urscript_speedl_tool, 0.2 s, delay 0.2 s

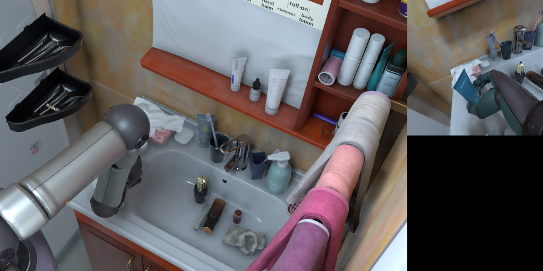R -193 1345 904, -41 58 70, 86 1 50, 33, tips 15 22 124, 24 69 125, 7 69 125, -9 40 59, -21 39 54. Camera 1542, 3 80 60, 100 -4 0

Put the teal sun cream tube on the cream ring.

speedl(in_tool([0.208, 0.041, -0.104, -0.43, -0.17, 0.42]), a=5)
rq_move(207)
set_thumb([0.000, 0.000, 0.000])
set_index([0.000, 0.000, 0.000])
set_middle([0.000, 0.000, 0.000])
set_ring([0.000, 0.000, 0.000])
set_little([0.000, 0.000, 0.000])
